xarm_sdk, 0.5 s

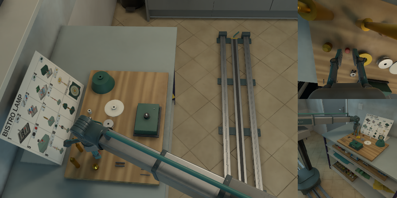R 380 765 52, 0 0 -100, 96 27 0, 29. Base. Camera -57 397 1218, 52 13 -85, 12 -99 -8
arm.set_servo_cartesian([379.8, 764.9, 52.4, 179.9, 0.0, 105.8])
arm.set_gripper_position(261)
base.move(0.0, 0.0, 0.0)

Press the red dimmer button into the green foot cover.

arm.set_servo_cartesian([380.0, 765.4, 40.8, 179.9, -0.1, 105.9])
base.move(-0.1, 0.0, 0.0)
